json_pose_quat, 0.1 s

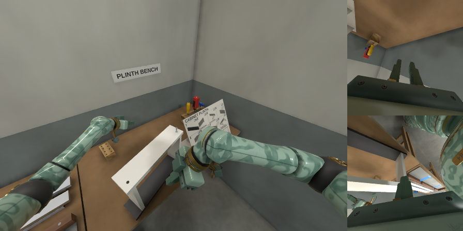R 295 41 291, -14 56 -82, -97 -24 0, 0. L 648 343 225, 81 -20 -55, 20 98 -7, 22. Base. Head 6 36. Camera 117 10 696, 80 9 -59, 11 -99 0
{"right": {"position": [0.295, 0.041, 0.291], "rotation": [0.187, -0.752, 0.586, 0.236], "gripper": 0.000}, "left": {"position": [0.648, 0.343, 0.225], "rotation": [0.466, 0.070, 0.878, -0.079], "gripper": 0.022}, "base": [0.000, 0.000, 0.000], "head": [0.109, 0.636]}

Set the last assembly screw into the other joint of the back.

{"right": {"position": [0.295, 0.040, 0.291]}, "left": {"position": [0.631, 0.390, 0.196], "rotation": [0.460, 0.020, 0.886, -0.052]}}
